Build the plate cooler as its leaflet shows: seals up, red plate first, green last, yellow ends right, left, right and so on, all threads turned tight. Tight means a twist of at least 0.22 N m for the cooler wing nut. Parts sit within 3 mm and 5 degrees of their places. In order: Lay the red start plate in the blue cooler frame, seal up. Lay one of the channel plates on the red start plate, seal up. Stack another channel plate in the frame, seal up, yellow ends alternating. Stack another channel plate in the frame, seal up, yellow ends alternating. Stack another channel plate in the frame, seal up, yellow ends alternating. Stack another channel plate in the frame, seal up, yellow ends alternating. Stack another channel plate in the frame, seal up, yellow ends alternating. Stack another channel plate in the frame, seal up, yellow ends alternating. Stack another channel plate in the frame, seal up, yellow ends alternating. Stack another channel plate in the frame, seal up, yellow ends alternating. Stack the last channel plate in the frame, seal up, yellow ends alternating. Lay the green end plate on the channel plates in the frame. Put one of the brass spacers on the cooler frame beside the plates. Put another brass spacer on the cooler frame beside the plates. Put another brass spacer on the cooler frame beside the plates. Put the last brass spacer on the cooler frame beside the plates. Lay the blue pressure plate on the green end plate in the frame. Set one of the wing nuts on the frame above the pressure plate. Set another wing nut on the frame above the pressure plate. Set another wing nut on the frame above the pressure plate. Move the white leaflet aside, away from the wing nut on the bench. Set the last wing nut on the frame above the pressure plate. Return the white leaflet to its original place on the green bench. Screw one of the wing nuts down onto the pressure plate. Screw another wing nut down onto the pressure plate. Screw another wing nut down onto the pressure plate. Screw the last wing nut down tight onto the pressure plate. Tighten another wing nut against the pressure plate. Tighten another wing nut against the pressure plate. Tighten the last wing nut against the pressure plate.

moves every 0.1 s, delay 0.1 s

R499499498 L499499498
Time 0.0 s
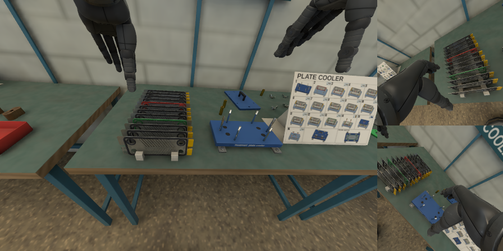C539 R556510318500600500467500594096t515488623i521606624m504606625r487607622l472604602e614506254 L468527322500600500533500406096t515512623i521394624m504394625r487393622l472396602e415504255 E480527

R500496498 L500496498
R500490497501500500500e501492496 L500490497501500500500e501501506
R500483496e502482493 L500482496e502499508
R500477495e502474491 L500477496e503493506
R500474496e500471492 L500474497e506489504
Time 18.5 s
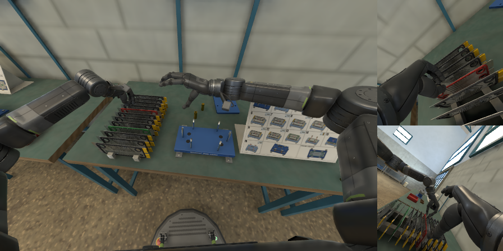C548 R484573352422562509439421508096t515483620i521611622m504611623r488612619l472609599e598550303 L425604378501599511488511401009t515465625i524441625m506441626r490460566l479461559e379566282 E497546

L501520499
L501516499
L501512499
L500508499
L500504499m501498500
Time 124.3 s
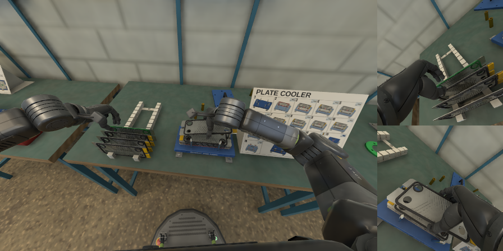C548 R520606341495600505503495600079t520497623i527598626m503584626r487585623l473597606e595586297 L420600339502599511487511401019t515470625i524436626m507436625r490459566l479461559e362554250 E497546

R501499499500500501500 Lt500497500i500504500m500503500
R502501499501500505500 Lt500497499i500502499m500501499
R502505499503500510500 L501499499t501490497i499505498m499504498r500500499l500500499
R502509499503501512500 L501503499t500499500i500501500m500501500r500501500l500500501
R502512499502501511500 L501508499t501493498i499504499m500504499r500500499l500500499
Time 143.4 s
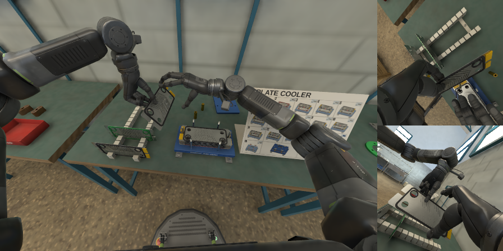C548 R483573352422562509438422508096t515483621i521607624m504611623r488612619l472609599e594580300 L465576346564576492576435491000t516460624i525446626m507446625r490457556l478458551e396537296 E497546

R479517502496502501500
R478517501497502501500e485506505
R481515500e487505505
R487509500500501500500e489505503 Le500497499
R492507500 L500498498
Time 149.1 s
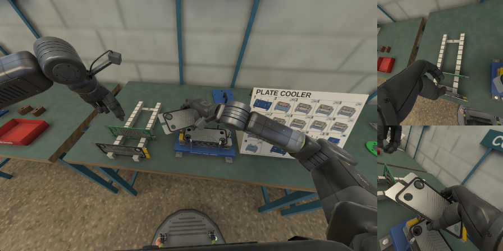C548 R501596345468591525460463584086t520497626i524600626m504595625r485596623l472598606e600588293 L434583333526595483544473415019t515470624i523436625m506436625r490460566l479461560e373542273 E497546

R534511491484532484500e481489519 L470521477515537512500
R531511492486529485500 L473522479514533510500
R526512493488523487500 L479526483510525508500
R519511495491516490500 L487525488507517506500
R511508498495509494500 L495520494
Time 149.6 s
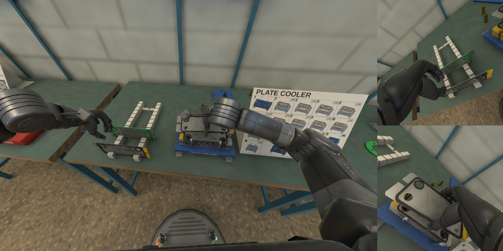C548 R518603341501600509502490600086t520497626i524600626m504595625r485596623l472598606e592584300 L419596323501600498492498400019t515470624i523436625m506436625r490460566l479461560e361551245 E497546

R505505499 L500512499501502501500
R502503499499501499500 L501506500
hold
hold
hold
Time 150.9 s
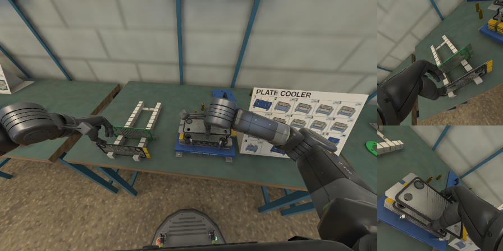C548 R520605340505600506507493599086t520497626i524600626m504595625r485596623l472598606e590585301 L418601323500600500488500401019t515470624i523436625m506436625r490460566l479461560e361553241 E497546

R502514499 L501519499t500499500m500502500
R501516499 L501521499t500498500i500501500m500501500
R501516500501500501500 L501520499t501491498i500504499m500504499r500500498l500500498
R501513500 L501515500t500501500i500499500m501500500r499500500l500501500
R501507499 L501510500t500494498i500502499m500503499r500500499l500500499
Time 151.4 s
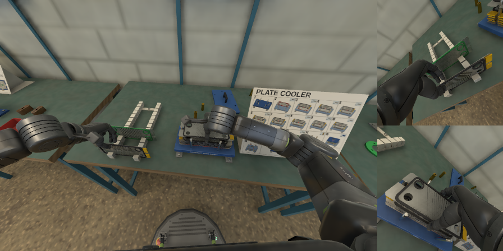C548 R520613340502600506508494600086t520497626i524600626m504595625r485596623l472598606e592589298 L418611323500600500488500401011t515465624i523439625m506439625r490460566l479461559e361554241 E497546

R501502499 L501507500t499505501i500500501m500499501r500500501l500500501
L501504499m500499501
hold
Lt500502501
hold
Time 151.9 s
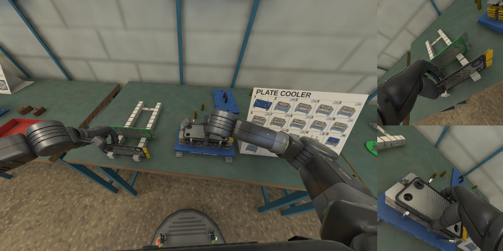C548 R520615340501600506508494600086t520497626i524600626m504595625r485596623l472598606e592590297 L418615323500600500488500401012t515467624i523440625m506439625r490460566l478461559e361555242 E497546

hold
Rt499512502i500496501m500496500r500496501l500498501 Lt500497500i500503500m500503500
Rt500504501i500499500m500499500r500499500l500499500 Lt500495500i500505500m500505500
Rt500499500i500501500m500501500r500501500l500501500 Lt500495500i500505500m500505500
Ri500501500m500501500r500501500l500503498 Lt500495500i500505500m500505500
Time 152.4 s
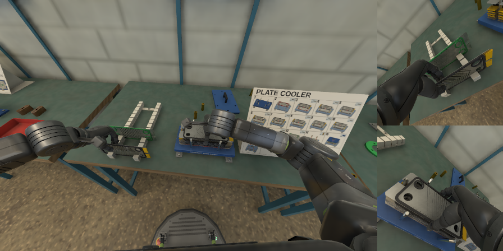C548 R520615340501600506508494600088t520495625i524601625m503596625r485596623l472596606e592590297 L418615323500600500488500401007t515464624i523443626m507443625r490460566l478461559e361555242 E497546

Rt500499500i500502500m500502500r500502500l500504498 Lt500495500i500505500m500505500
Rt500499500i500502500m500502500r500502500l500504498 Lt500498500m500503500
Rt499494498i500505498m500507500r500506500l500507496 Lt501492497i499504498m499503498r500500499l500500499
Rt497488495i498510495m500516497r501510498l499512492 Lt502483493i498507496m499506496r500500497l501500497
Rt496490496i498507497m501513498r502511496l500511492 Lt503477490i498509495m499509494
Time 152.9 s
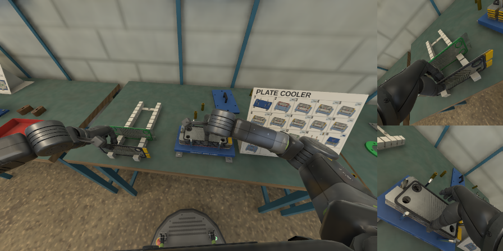C548 R520615340501600506508494600094t520493625i524604625m503599625r485600623l471602603e592590297 L418614323500600500488500401001t515462625i524447626m506446626r490460566l478461559e361555242 E497546

R501499499t497493497i498504498m501507498l501507495 L501498500t502479491r500500497
R501496499t498497499i498500500r501504498l501501499 L501496500i498511496m499510495r500500497l501500498
R501488500l500498501 L501490500l501500498
R501478500l500497502e498488508 L501484500r500500497l500500498
R499467500501498501500t499500500l500498502e498483510 L501476499r500500497l500500498
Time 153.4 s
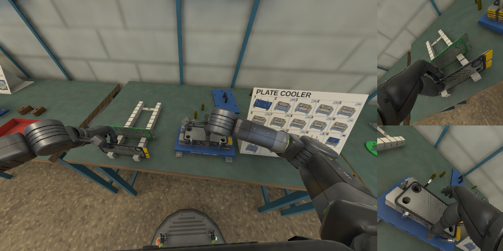C548 R520613340501600506508494600096t516482621i521611622m504612622r487611619l472612597e592589297 L418613323500600500488500401000t515460624i524446625m506446625r490460561l479461555e361555242 E497546

R497460501503494502500l500498502e500482509 L501467499
R492463502506487505500l500499501 L502458499r500499497l500499498
R487469503510480509500 L502453500499500499500
R484473504512476511500t500500499 L505454502498497498500
R482476505513473512500 L510459504497492497500r500499499l500499499e504488520
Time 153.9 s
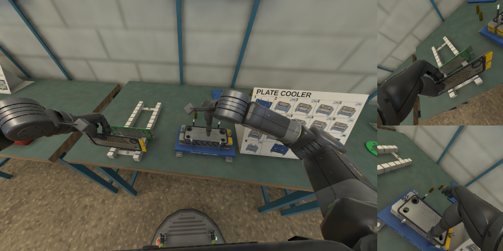C548 R516595342492599514491485598096t515483621i521611622m504612622r487611619l472609599e595582299 L418595323500600500488500401000t515460624i524447625m505446625r490460557l479460552e361552241 E497546

R481478506514472512500 L518471510493484495500e508484534
R481478507514472512500 L525482515490477493500e513482546
R480479508514471513500 L530490518488472491500i497511495r499499499l500499499e518483551
R481478508514471513500 L533492519488469491500
R481478508514471513500 L533493519487468490500
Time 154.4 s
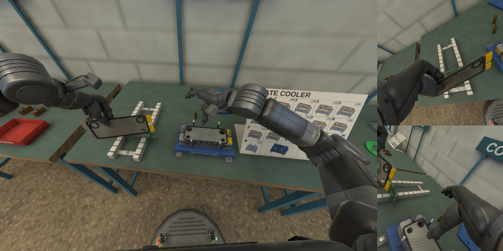C548 R504583346462589526450457575096t515483620i521611622m504612622r487611619l472609599e603583293 L428582328513598488519486403000t515460624i524447625m505447625r490459556l478459551e366544260 E497546

R481478507514472513500 L532494517488469490500
R482479508513475512500 L530495515488471491500
R483481508512478511500 L527495513489474492500
R483484508511479511500e467526511 L527495514490473491500
R483488507510479510500e457533511 L529494515489471490500
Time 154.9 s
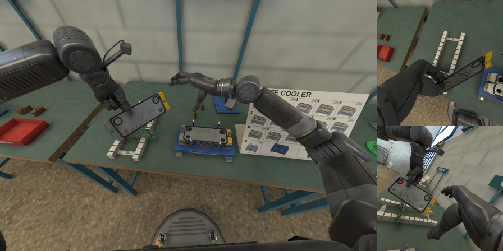C548 R492571350434572519435431533096t515483620i521611622m504612622r487611619l472609599e601581295 L446579337538590480562459432000t515460624i524447625m505447625r490458556l478458551e380538282 E497546

R485496504508483508500 L530494515488470490500
R487506502506490505500 L531495514488470491500
R491511500 L526495511490475492500e522497517
R495510499 L519495507494482494500e514498510
R497506498500500500500 L511496503497489496500e508497505
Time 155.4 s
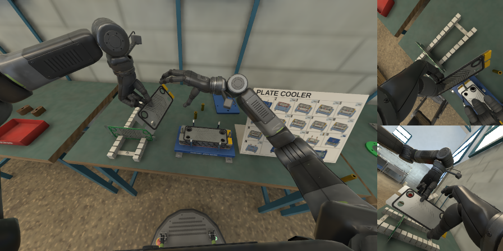C548 R484571352422562510439421508096t515483620i521611622m504612622r487611619l472609599e585594298 L462577345561579489577438481000t515460624i524447625m505447625r490458556l478458551e394537294 E497546

Le504500503
L500498500
Li496512495m500508496r500499500
hold
R501499499
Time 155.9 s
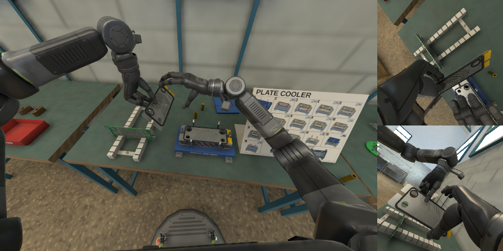C548 R484573352422562510439421508096t515483620i521611622m504612622r487611619l472609599e585595298 L465576346564576492576435490000t515460624i524446625m506447625r490458556l478458551e396536296 E497546

hold
L499499498
hold
hold
hold
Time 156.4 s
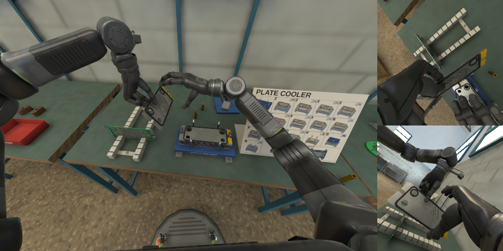C548 R484573352422562510439421508096t515483620i521611622m504612622r487611619l472609599e585595298 L465576346564576492576435490000t515460624i522446626m506447625r490457556l478458551e396536295 E497546

R495504500498499501500
R490509501496499502500
R483515501493498503500 L500498499
R479518501492498504500
R478518501494499503500
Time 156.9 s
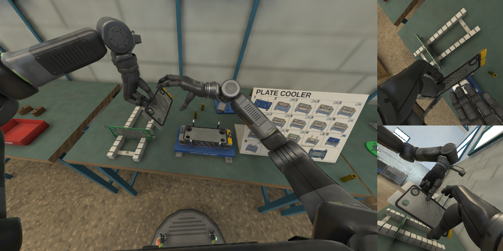C548 R480577353420560505441420512096t515483620i521611622m504612622r487611619l472609599e580597298 L465576346564576492576436490000t515460624i522446626m506447625r490457556l478458551e396536295 E497546

R481515500497500501500
R485510499 Lt501480492m500507497
R490506498500500500500
R496503498
hold
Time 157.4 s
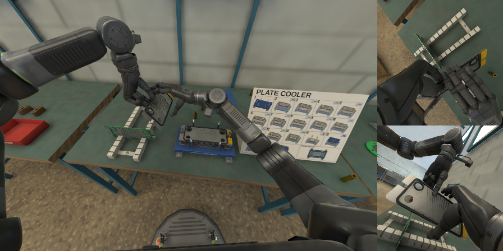C548 R470584353419558500443420516096t515483620i521611622m504612622r487611619l472609599e573601298 L465576346564576492576435490000t515460624i522446626m507447625r490457556l478458551e396536295 E497546

hold
hold
Rt501510504i500492503m500492502r500492502l499498502
Rt501506503i501492503m499492502r499492502l498497502
Rt502511504i502492503m499492502r497492502
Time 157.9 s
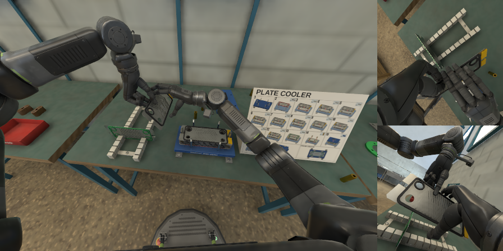C548 R470585353419558500442420516096t515487622i521607623m504608623r487607620l471609599e572602298 L465576346564576492576435490000t515460624i522446626m507447625r490457556l478458551e396536295 E497546

Rt502514504i502492502m499492501r498492502l499498502
Rt502516504i502492502m499492501r499492501l500498502
Rt501514503i502492502m500492501r500492501
R500499499t502517502i501492502m500493501r501492501
Rm500492500r501492501l502495502
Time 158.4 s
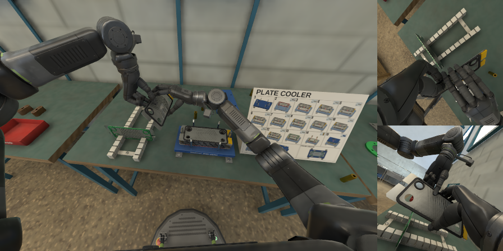C548 R470585353419558500442420516087t517497626i523601625m503597625r485598622l470605602e572602298 L465576346564576492576435490000t515460624i522446626m507447625r490457556l478458551e396536295 E497546

Rm500492500l502495502 Lt500481492
Rt499517501i500493501l502495502
Rr500494500
Rt498517501
L501499499t500485494i499510496m499505498
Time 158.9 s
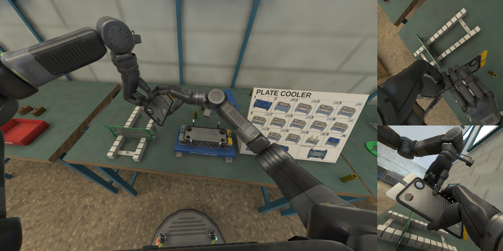C548 R470585353419558500443420516083t519498626i524600625m503594626r485596622l473594607e572602298 L465576346564576492576435490000t515460624i522446626m507447625r490457556l478458551e396536295 E497546

Lt500495499i500504499m500502500
Lt500501500i500499500m500499500
Lt500501500i499499500m500499500
Lt500501499i499498499m500498499
Lt500502500i499498500m500498500
Lt500506500i500494500m500494500r500501501l500501501
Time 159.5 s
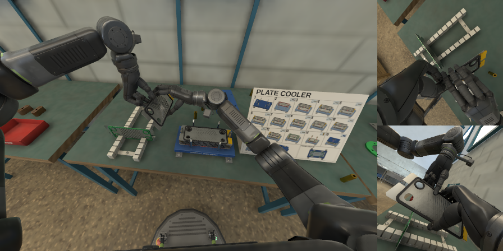C548 R470585353419558500442420516083t519498625i524599625m503594626r485596622l473594607e572602298 L465576346564576492576435490003t515462624i522443626m507445625r490457556l478458551e396536295 E497546

Lt500508500i501493500m500492500r500503503
Lr500502506l500501504
Li502497500r500501504l501503505
L500498499r500500503l501502506
R503500498 L497495499i501500500r500500502
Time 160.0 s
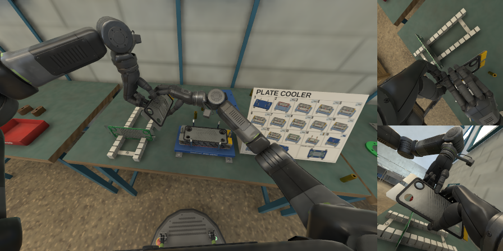C548 R470585353419558500442420516083t519498625i524599625m503594626r485596622l473594607e572602298 L465576346564576492576435490019t514470624i523436626m507437625r490460561l478460554e396536295 E497546

R507502498500499500500 L493491499r500500502l500499503
R514506496503494498500 L486485500501502501500r500500502l501500502
R521509495506488495500 L480482501502506502500r500500502
R527510494510480491500 L475491501506516505500r500500502
R530509494514472487500e496470522 L473503501510525508500r500500502
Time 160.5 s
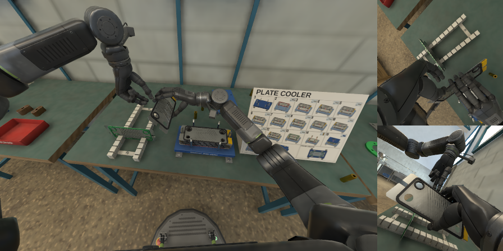C548 R475588351421561495439421507083t519498625i524599625m503594626r485596622l473594607e574601298 L459571347563577491576437486019t515470624i524436626m507436625r490460564l479461559e393535293 E497546

R532508493516467485500e490461526 L472513500512531510500
R532508493516465485500e484458526 L471518499514535511500
R532508492517465485500 L471520498515537512500
R532508491517465484500 L471521498515538512500e475513476
R531507490517465484500e484460515 L472520497515537512500e475512473
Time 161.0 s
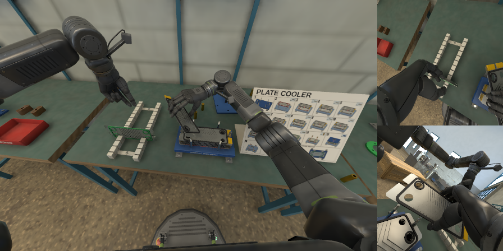C548 R493594347448582478434444449083t519498625i524599625m503594626r485595622l473594607e569584309 L442578347539590480561459433019t515470624i524436626m507436625r490460566l479461560e383539284 E497546

R531508490517466484500e491458513 L472520497515537512500e475514470
R532508490517466484500e498458509 L473521497515537512500e476516468
R532509490516467484500e502462506 L474522496514535511500
R528510491514472486500e505470503 L479524497512528509500
R523510493511477489500e504481501 L484526497509521506500
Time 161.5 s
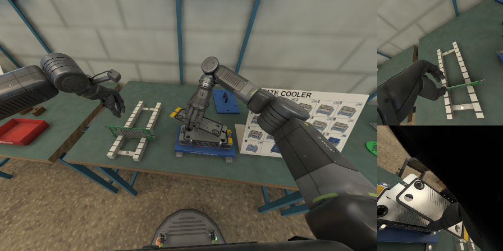C548 R512601342490599487475485404083t519498625i524599625m503594626r485596622l473594607e567561315 L425592346505600493502493400019t515470624i524436626m507436625r490460566l479461560e369548266 E497546

R515509495507486493500e503489500 L492522498504511503500
R508506497503493497500e500494501 L498516499502504501500
R503502499e498497501 L501508500
R501500499
hold
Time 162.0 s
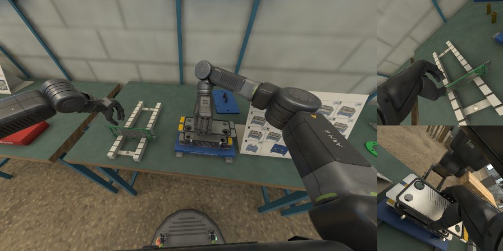C548 R517605341500600495493495400083t519498625i524599625m503594626r485596622l473594607e568558315 L421601347500600499487499401019t515470624i524436626m507436625r490460566l479461560e367551262 E497546

hold
hold
R501499499
L502498499
hold
hold
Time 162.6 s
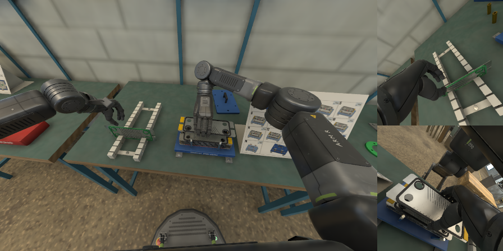C548 R517605341500600495492495400083t519498625i524599625m503594626r485596622l473595607e568558315 L421601347500600499488499401019t515470624i524436626m507436625r490460566l479461560e367551262 E497546

hold
R501504499500500499500 L501505499t500499500i500501499
R501509498500500498500e497499501 L501512499t501495499i500503499m499502499l500500499
R501513498e499496500 L501519499t500499500i500502500m500502500l500499500
R502514499e498496501 L501521499500500501500t500498500i499500500m500501500l500499500
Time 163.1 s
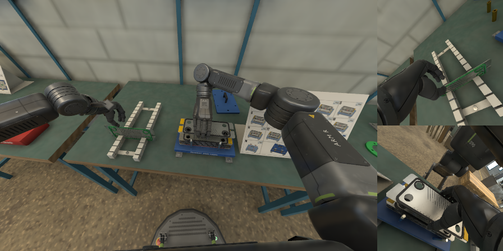C548 R517608341502600495492495400083t519498625i524599625m503594626r485596622l473595607e568558315 L421604347500600499488499401016t515468624i524438625m506437624r490460566l479461559e367552262 E497546

R502514500e498498500 L501519499t501491498i499504499m500504499r500500498l500500499
R501511499e498500500 L501516499t500501500i500500501m500499500r500500501l500501500
R501505499 L501511499t501494498i500504499m500503499r500500499l500500499
R501501499 L501507499t499504502i501499501m500500501r500500501l500500501
L501503499t500498500i500501499m500501500l501500500
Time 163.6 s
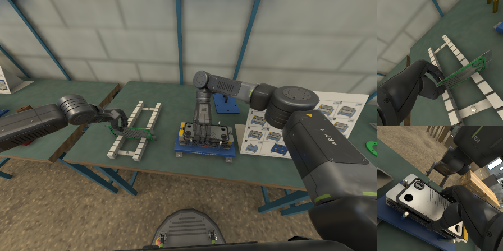C548 R517614341502600495492495400083t519498625i524599625m503594626r485596622l473595607e567557315 L421614346499600498488498401009t516464623i523441625m506439624r490460565l479461559e367555263 E497546

Lt501492498i499504499m500504499r500499498l500500498
Lt500502501i500499501m500499501r500500501l500500501
Li500498501r500500501l500500501
Rt499512501i500496501m500496500r500496500 Li501499501m500500501
Rt500504500i500499500m500499500r500499500l500501500 Li500505500m500505500
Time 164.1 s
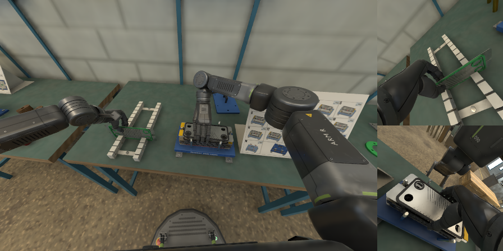C548 R517614341502600495492495400083t519498625i524599625m503594626r485596622l473595607e567558315 L421614347499600498488498401011t515466624i523440626m506439625r490460566l478461560e367555263 E497546

Rt500499500i500501500m500501500r500501500 Lt500501500
Rt500499500i500501500r500501500 Li500506500m500505500
Rt500498500i500502500m500502500r500502500l500501499 Li500506500m500505500
Rt500499500m500502500r500503500l500503499 Lt500498500i500504500m500503500
Rt499495499i500504499m500508500r500506500l500506497 Lt500492498i499503498m500502498r500500499l500500499
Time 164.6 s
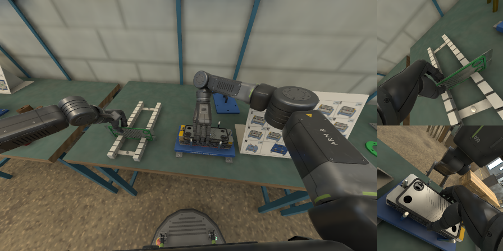C548 R517614341502600495492495400089t519495625i523602625m503597626r485598622l473596606e567557315 L421614347499600498488498401004t515467625i524448626m506448625r490460566l479461560e367555263 E497546

Rt498488496i499509496m501517497r501512498l500512494 Lt501484496i498506497m499505497r500500497l500500498
Rt497489496i498509497m501518496r502509498 Lt502478492i498509495m499508495l501500497
R501498499m501509497r502508498 L502498499i498511495m499509495r500500497
R501495499t498497498i499502499m501501499l500503498 L502496499r500500497l501499497
R501486499t499498499m500497500r501502499 L501490499m499509496r500500497
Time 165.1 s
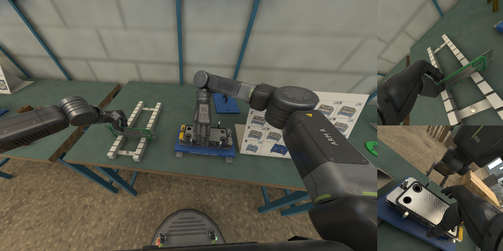C548 R517614341502600495492495400096t516484621i522612622m504614622r487611620l472608600e567557315 L421615346499600498488498401000t515462624i524449625m506448624r490460563l479461557e367555263 E497546

R501477499500501500500 L501484499r500500497l500500498
R499467499499504501500m500499500 L501475499r500500497l500500498
R497462501497507503500e501484499 L501467499
R492464504494514507500e501489499 L501457499r500499497l500499498
R487471505492522511500e506498499 L502452499499499499500
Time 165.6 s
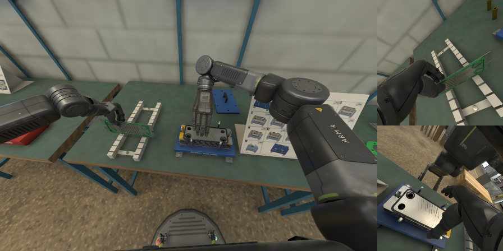C548 R516599342498600492484492402096t515483620i522611621m504612622r488612619l472609599e568552315 L421603346499600499488499401000t515462624i525449625m505449624r490460559l479460553e367552263 E497546

R485476506490527513500e511504498 L505453500498496498500
R485477507489528514500e515507497 L510458500496492497500r499499499l500499499
R484478507489529515500e520510496 L518469501493484495500
R483478506489529515500e525515493 L524482501490476493500
R483478505489529515500e526526491 L529489500489471492500r500499499l500499499
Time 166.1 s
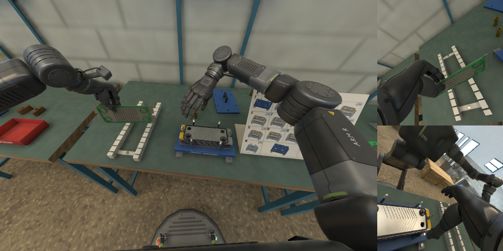C548 R506586345467593482445466424096t515483620i522611621m504612622r488612619l472609599e575553313 L427583347507599491505491401000t515462624i525449625m505449624r490458557l478459552e370545268 E497546

R483479505489529515500e526535488 L530492500488469491500
R483479505489530515500e526535486 L530494500488469490500
R483478504489530515500e524534484 L530494499488469490500
R483478504490529515500 L530493499488469491500
R482479503490529515500 L530494499487468490500
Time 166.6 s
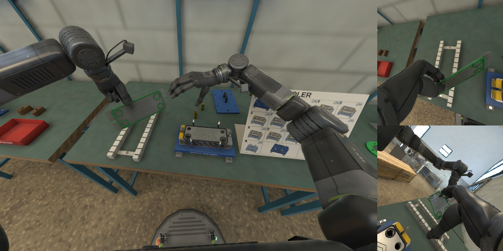C548 R495574349436577491428437470096t516483620i522611621m504612622r488612619l472609599e588569307 L443580346532593480553465423000t515462624i525449625m505449624r490458556l478458551e381540283 E497546

R482484503491526514500 L530495499487468490500e522495520
R483489502492522512500 L530495498488469490500e522494518
R486500501495515508500 L528494498489470491500e519494514
R489511499498508504500 L526495498489472491500
R492511499500503502500 L521495498492479493500
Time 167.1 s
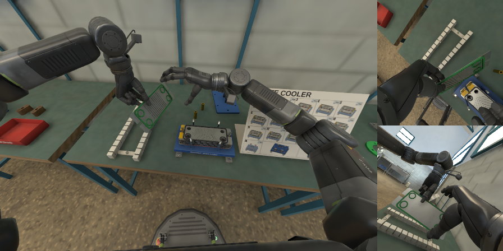C548 R486569352422563508438422507096t516483620i522611621m504612622r488612619l472609599e595576301 L459577346558581487576441473000t515463624i525449625m505449624r490458556l478458551e392536293 E497546

R495509499 L513497498494487496500
R497504499 L506498499497493498500
hold
L500498499501500499500
hold
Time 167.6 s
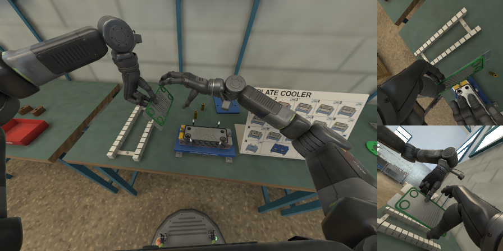C548 R484572352422562510439421508096t516483620i522611621m504612622r488612619l472609599e594579300 L465576346564577492576436491000t515463624i525449625m505449624r490458556l478458551e396536296 E497546

R500500499 Lt502480492i496511495r500499500
R496504499499500501500
R491509500498501502500
R484514501497501504500
R479517501497501505500e482517502
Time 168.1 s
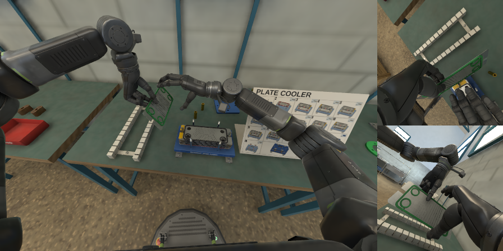C548 R481575352421560509440420510096t516483620i522611621m504612622r488612619l472609599e593581300 L465576346564576492576435490000t515463624i523448625m505449624r490457556l478458551e396536296 E497546

R479517501498501503500
R481514501499501501500
R486510500 L500499498
R490507499
hold
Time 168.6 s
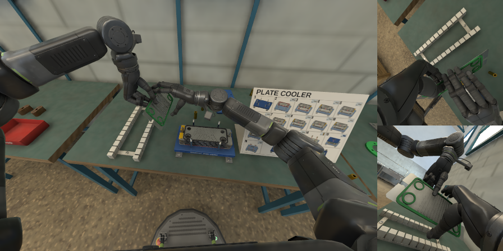C548 R471583353418557508444418513096t516483620i522611621m504612622r488612619l472609599e584588301 L465576346564576492576435490000t515463624i523448625m505449624r490457556l478458551e396536295 E497546

hold
hold
Rt500512504i500492502m500492501r499492502l498497502
Rt501508503i501492503r498492502
Rt502514504i502492502m499492501r497492502
Rt502514504i501492502m499493501r498492502l500498502
